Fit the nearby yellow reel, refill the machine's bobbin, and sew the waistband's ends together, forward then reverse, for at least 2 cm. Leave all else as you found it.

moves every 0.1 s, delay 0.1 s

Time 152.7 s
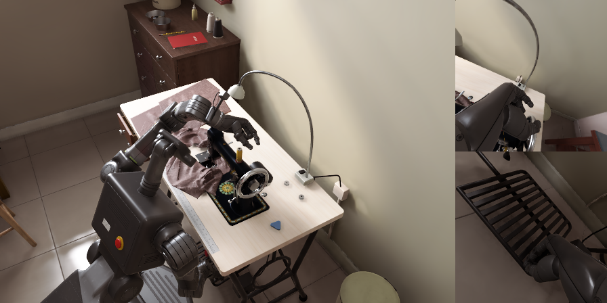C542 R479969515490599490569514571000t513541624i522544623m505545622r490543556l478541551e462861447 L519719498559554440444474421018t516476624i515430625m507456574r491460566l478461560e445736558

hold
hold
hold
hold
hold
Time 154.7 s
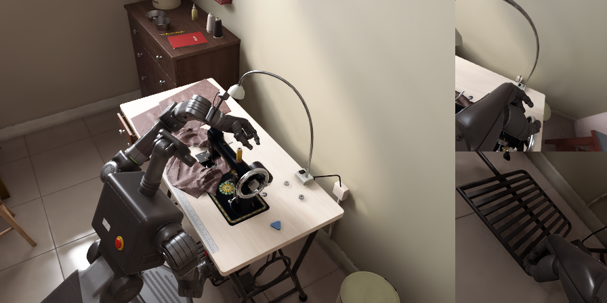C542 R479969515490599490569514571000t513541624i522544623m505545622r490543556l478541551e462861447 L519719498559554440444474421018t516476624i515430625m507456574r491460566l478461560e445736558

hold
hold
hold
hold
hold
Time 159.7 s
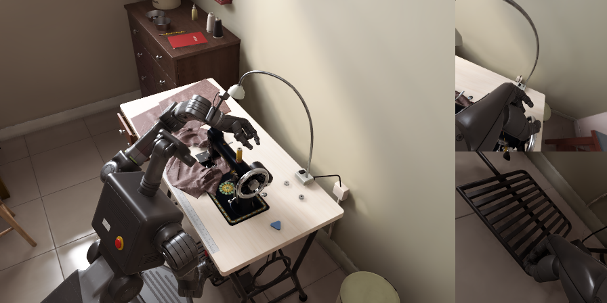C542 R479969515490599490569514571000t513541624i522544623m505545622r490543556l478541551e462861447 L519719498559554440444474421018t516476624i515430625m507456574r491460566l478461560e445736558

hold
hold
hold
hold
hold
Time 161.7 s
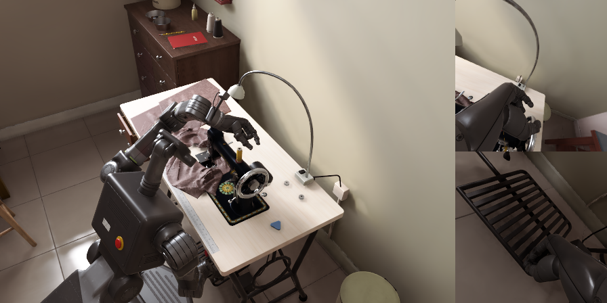C542 R479969515490599490569514571000t513541624i522544623m505545622r490543556l478541551e462861447 L519719498559554440444474421018t516476624i515430625m507456574r491460566l478461560e445736558

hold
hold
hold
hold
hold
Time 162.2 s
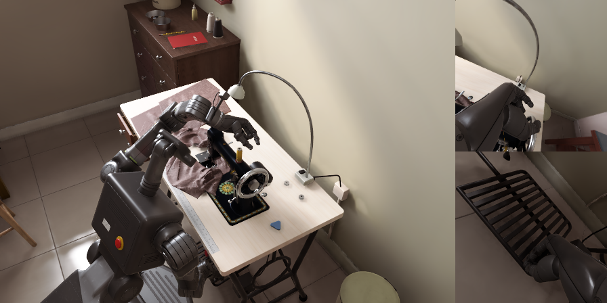C542 R479969515490599490569514571000t513541624i522544623m505545622r490543556l478541551e462861447 L519719498559554440444474421018t516476624i515430625m507456574r491460566l478461560e445736558

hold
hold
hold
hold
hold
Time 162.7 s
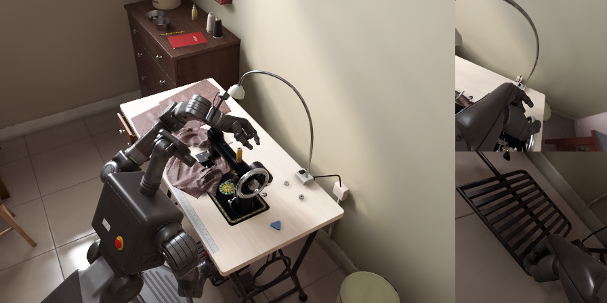C542 R479969515490599490569514571000t513541624i522544623m505545622r490543556l478541551e462861447 L519719498559554440444474421018t516476624i515430625m507456574r491460566l478461560e445736558

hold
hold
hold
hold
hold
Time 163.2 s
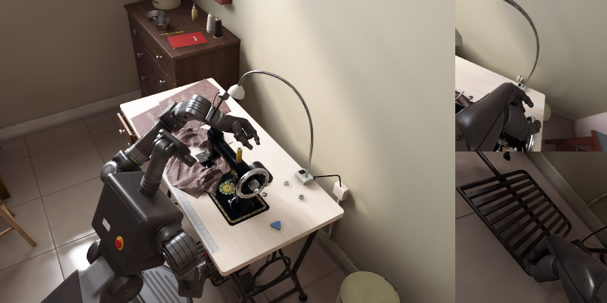C542 R479969515490599490569514571000t513541624i522544623m505545622r490543556l478541551e462861447 L519719498559554440444474421018t516476624i515430625m507456574r491460566l478461560e445736558

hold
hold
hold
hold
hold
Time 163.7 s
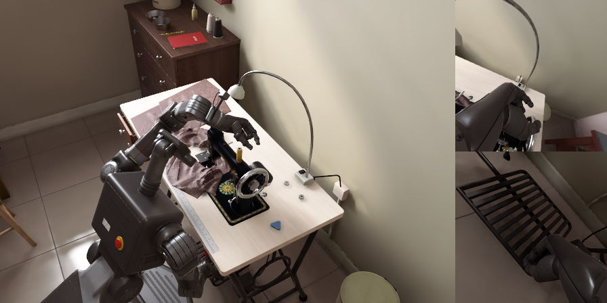C542 R479969515490599490569514571000t513541624i522544623m505545622r490543556l478541551e462861447 L519719498559554440444474421018t516476624i515430625m507456574r491460566l478461560e445736558

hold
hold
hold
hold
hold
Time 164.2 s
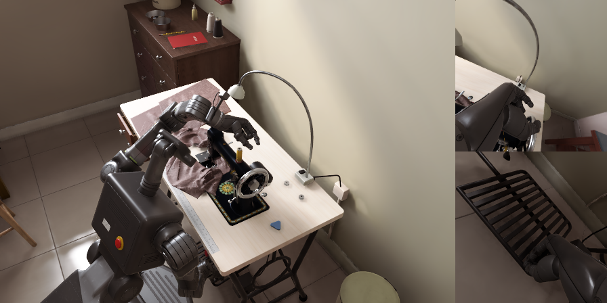C542 R479969515490599490569514571000t513541624i522544623m505545622r490543556l478541551e462861447 L519719498559554440444474421018t516476624i515430625m507456574r491460566l478461560e445736558

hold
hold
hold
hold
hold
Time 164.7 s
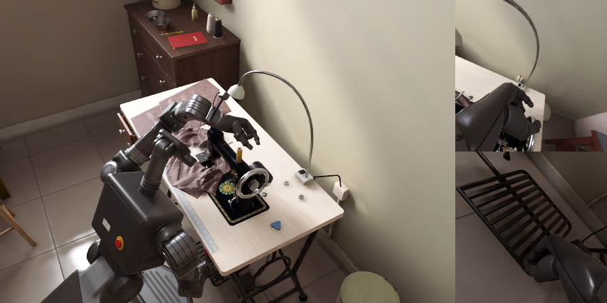C542 R479969515490599490569514571000t513541624i522544623m505545622r490543556l478541551e462861447 L519719498559554440444474421018t516476624i515430625m507456574r491460566l478461560e445736558

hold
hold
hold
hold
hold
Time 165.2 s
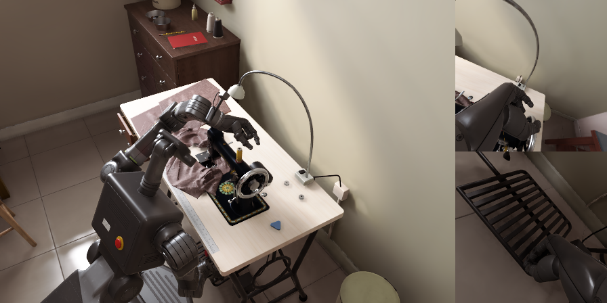C542 R479969515490599490569514571000t513541624i522544623m505545622r490543556l478541551e462861447 L519719498559554440444474421018t516476624i515430625m507456574r491460566l478461560e445736558

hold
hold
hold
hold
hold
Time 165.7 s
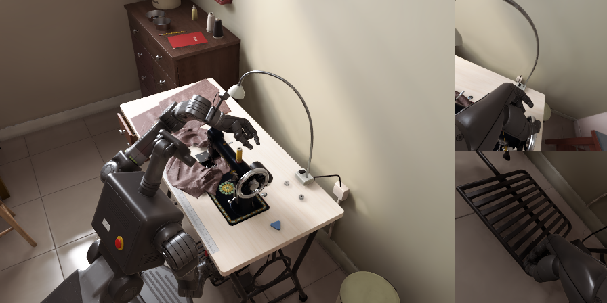C542 R479969515490599490569514571000t513541624i522544623m505545622r490543556l478541551e462861447 L519719498559554440444474421018t516476624i515430625m507456574r491460566l478461560e445736558

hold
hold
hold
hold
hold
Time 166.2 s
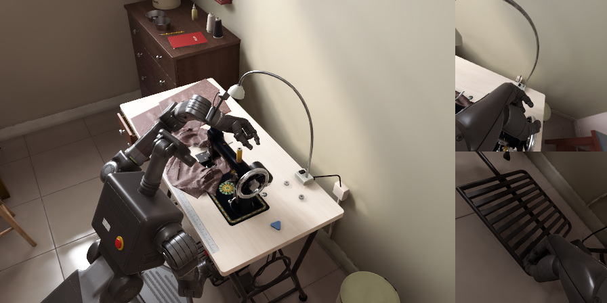C542 R479969515490599490569514571000t513541624i522544623m505545622r490543556l478541551e462861447 L519719498559554440444474421018t516476624i515430625m507456574r491460566l478461560e445736558

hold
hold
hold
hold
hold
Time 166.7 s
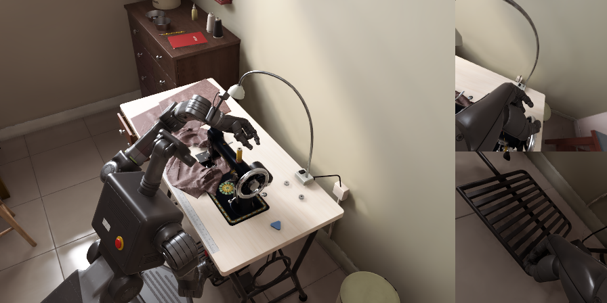C542 R479969515490599490569514571000t513541624i522544623m505545622r490543556l478541551e462861447 L519719498559554440444474421018t516476624i515430625m507456574r491460566l478461560e445736558

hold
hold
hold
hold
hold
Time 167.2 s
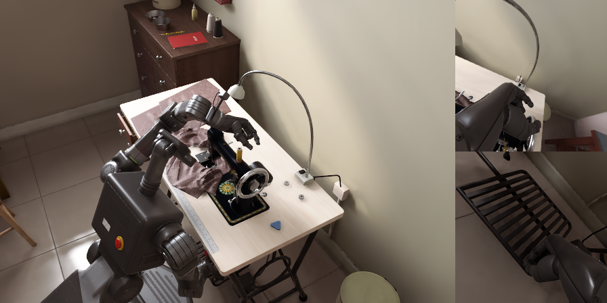C542 R479969515490599490569514571000t513541624i522544623m505545622r490543556l478541551e462861447 L519719498559554440444474421018t516476624i515430625m507456574r491460566l478461560e445736558

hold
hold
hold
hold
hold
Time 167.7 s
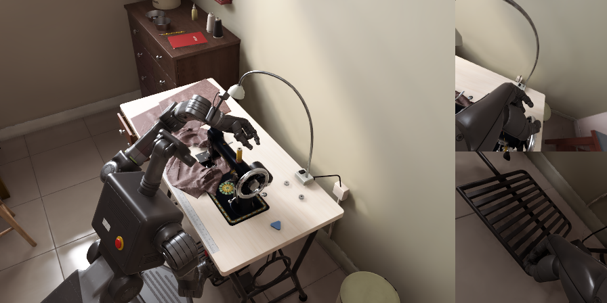C542 R479969515490599490569514571000t513541624i522544623m505545622r490543556l478541551e462861447 L519719498559554440444474421018t516476624i515430625m507456574r491460566l478461560e445736558

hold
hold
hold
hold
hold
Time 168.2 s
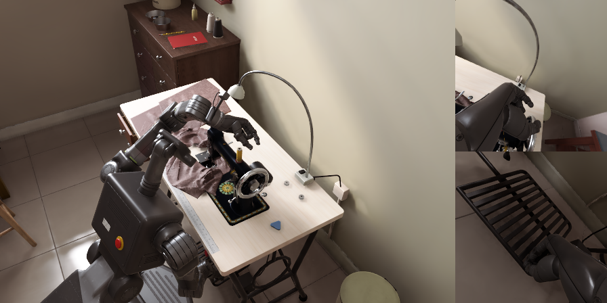C542 R479969515490599490569514571000t513541624i522544623m505545622r490543556l478541551e462861447 L519719498559554440444474421018t516476624i515430625m507456574r491460566l478461560e445736558

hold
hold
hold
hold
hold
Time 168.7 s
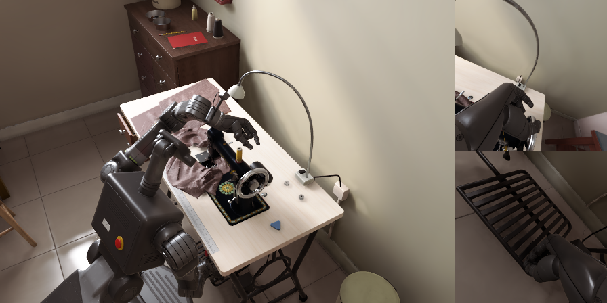C542 R479969515490599490569514571000t513541624i522544623m505545622r490543556l478541551e462861447 L519719498559554440444474421018t516476624i515430625m507456574r491460566l478461560e445736558

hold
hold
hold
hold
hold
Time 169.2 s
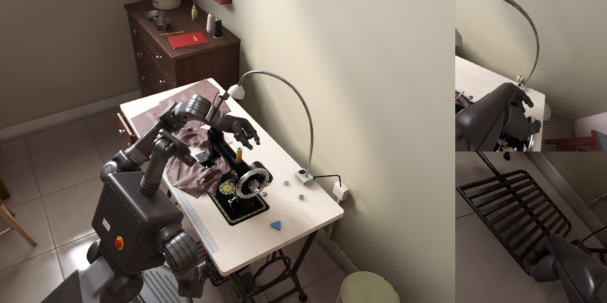C542 R479969515490599490569514571000t513541624i522544623m505545622r490543556l478541551e462861447 L519719498559554440444474421018t516476624i515430625m507456574r491460566l478461560e445736558

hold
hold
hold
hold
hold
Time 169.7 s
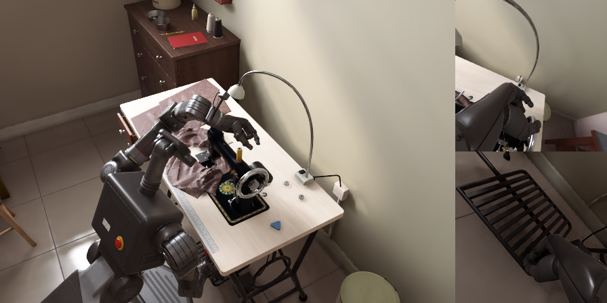C542 R479969515490599490569514571000t513541624i522544623m505545622r490543556l478541551e462861447 L519719498559554440444474421018t516476624i515430625m507456574r491460566l478461560e445736558

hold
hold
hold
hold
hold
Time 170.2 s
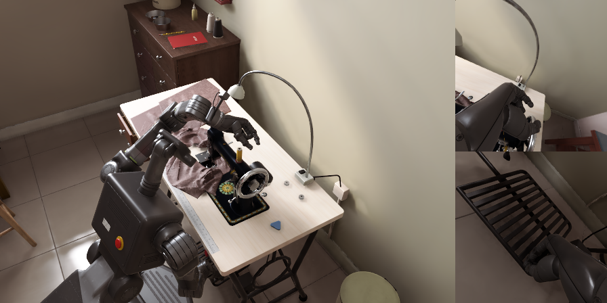C542 R479969515490599490569514571000t513541624i522544623m505545622r490543556l478541551e462861447 L519719498559554440444474421018t516476624i515430625m507456574r491460566l478461560e445736558

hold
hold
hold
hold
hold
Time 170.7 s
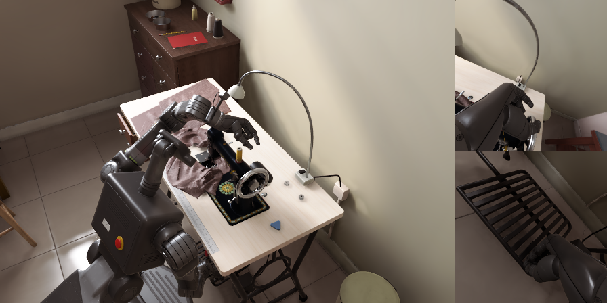C542 R479969515490599490569514571000t513541624i522544623m505545622r490543556l478541551e462861447 L519719498559554440444474421018t516476624i515430625m507456574r491460566l478461560e445736558

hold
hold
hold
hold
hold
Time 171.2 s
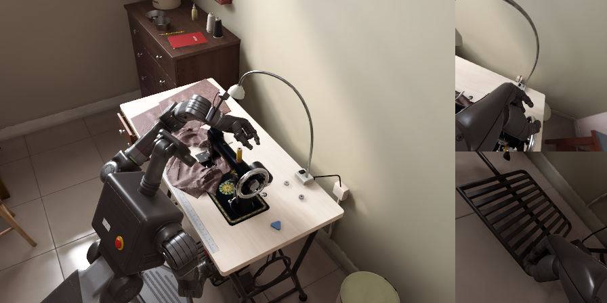C542 R479969515490599490569514571000t513541624i522544623m505545622r490543556l478541551e462861447 L519719498559554440444474421018t516476624i515430625m507456574r491460566l478461560e445736558

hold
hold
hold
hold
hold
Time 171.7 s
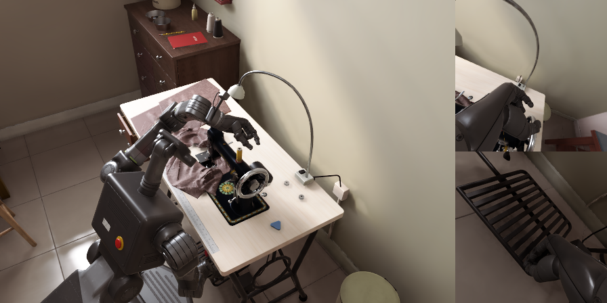C542 R479969515490599490569514571000t513541624i522544623m505545622r490543556l478541551e462861447 L519719498559554440444474421018t516476624i515430625m507456574r491460566l478461560e445736558

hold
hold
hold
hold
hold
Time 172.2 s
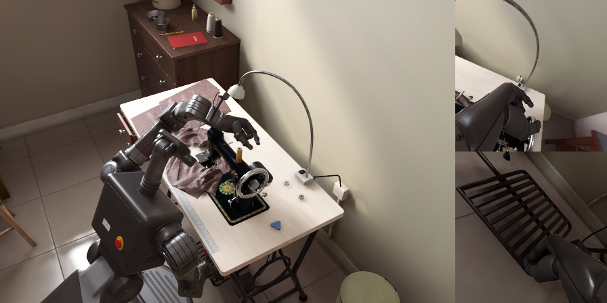C542 R479969515490599490569514571000t513541624i522544623m505545622r490543556l478541551e462861447 L519719498559554440444474421018t516476624i515430625m507456574r491460566l478461560e445736558

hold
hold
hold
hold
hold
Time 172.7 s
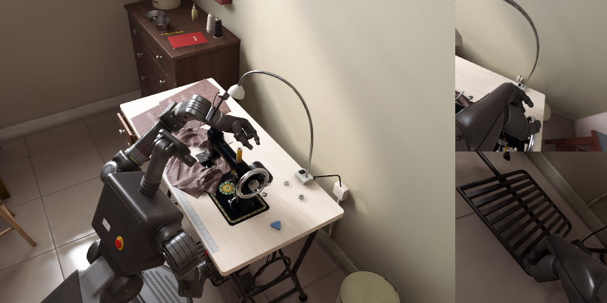C542 R479969515490599490569514571000t513541624i522544623m505545622r490543556l478541551e462861447 L519719498559554440444474421018t516476624i515430625m507456574r491460566l478461560e445736558

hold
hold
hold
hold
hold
